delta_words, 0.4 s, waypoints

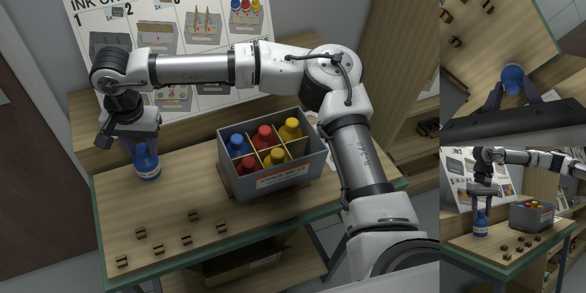R -200 611 465, 0 100 0, -99 0 11, 42. Camera 716, -4 79 61, 100 5 0

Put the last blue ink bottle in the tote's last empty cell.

R up 1 tipaway 0 close 42
